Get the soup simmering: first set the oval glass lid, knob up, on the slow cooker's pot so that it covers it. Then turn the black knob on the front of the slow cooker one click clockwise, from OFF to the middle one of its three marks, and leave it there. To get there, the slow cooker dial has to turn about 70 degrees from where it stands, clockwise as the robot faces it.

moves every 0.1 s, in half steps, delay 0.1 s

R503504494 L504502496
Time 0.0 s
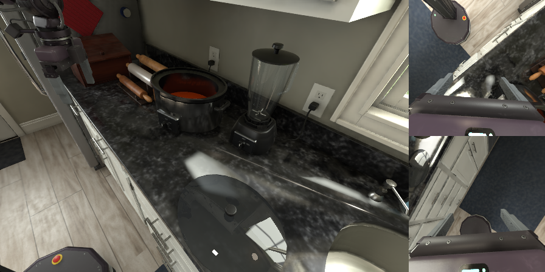C542 R404566197542590507480517404110e314534161 L416568370500600499505501600110e343502374

L504502498501504499500
L506502500503512494500
L507502501505520491500
L507502504506526487500
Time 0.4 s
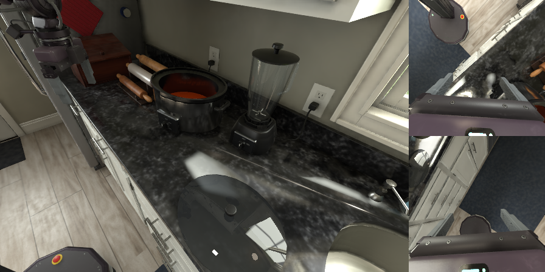C542 R404566197543590507480517404110e314534161 L416568370503600501511499599110e342503375

L509502505509528484500
L512502505509530484500
L512502505509532484500
L513502504509532484500
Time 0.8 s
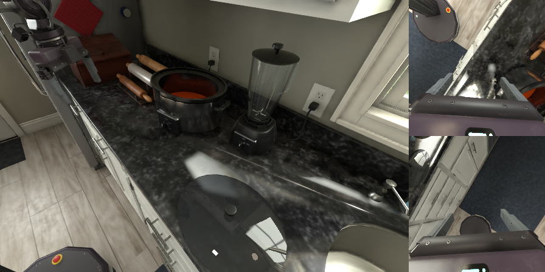C542 R404566197543590507480517404110e314534161 L417569372515599504532491594110e336507378

L513504504509532484500
L513504504509532484500
L513502504510532482500
L516504503512530484500
